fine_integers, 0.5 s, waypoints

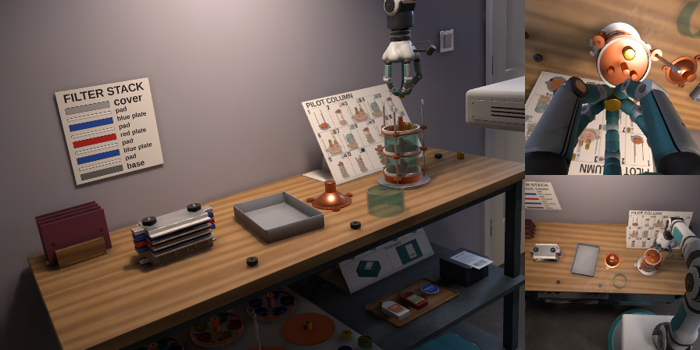R 561 -7 283, 0 3 -100, 66 75 2, 16, tips 0 -16 145, 15 -5 145, 9 13 145, -9 13 145, -15 -5 146. Base. Camera -537 1117 515, 84 -47 -28, -51 -85 -12
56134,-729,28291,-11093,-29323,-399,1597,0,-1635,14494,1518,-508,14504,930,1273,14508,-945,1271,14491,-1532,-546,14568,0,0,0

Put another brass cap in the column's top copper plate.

56161,-740,23918,-11089,-29325,-393,154,0,50,13411,-779,391,12903,-562,-628,12909,335,-612,13042,1167,51,12669,2,45,0
